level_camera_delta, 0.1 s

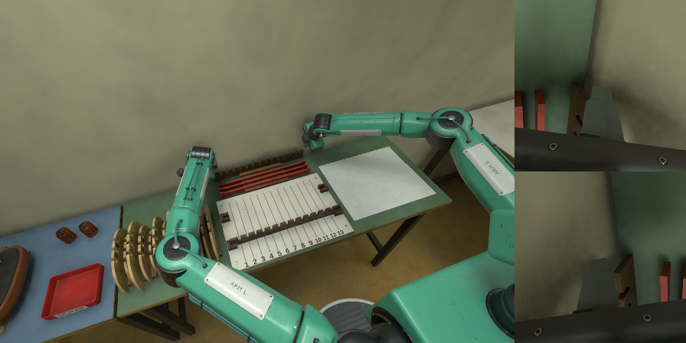R 186 764 812, -14 88 45, 27 48 -84, 0. L -251 768 669, -14 89 44, -27 -46 84, 0. Base. Camera 1646, -4 76 65, 100 5 0

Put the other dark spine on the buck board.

R500505499500500500501 L500504500500500500500 B500500500
